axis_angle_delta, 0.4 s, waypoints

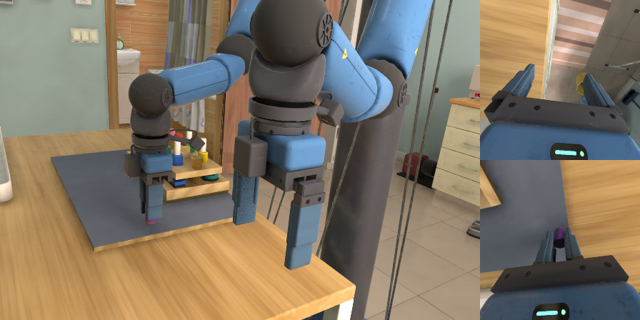R 515 27 55, 0 0 -100, 0 100 0, 21. L 505 385 185, 0 0 -100, 0 100 0, 94. Base. Camera 761 705 409, -52 -79 -32, -85 53 7

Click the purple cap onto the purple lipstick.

right position: -3.9 -11.5 8.9; rotation: -0.55 0.83 0.07 0.1; gripper: 1.3
left position: 0.0 0.0 0.0; rotation: 0.82 -0.56 -0.12 0.1
base: 0.0 0.0 0.0
